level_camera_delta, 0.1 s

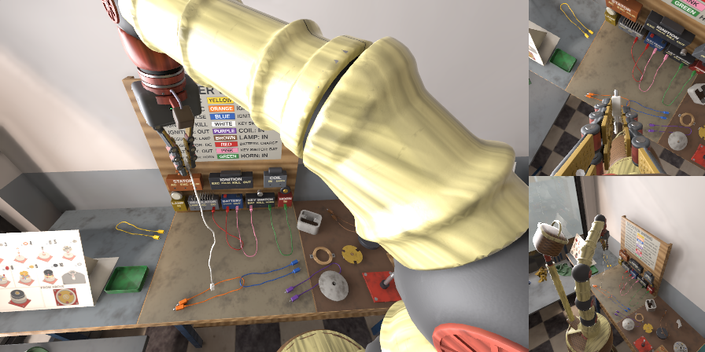R -175 272 369, -11 98 16, 81 -1 58, 11. Base. Camera 863, 0 65 76, 100 0 0

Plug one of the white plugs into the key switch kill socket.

R454506533500505501489 B500500500
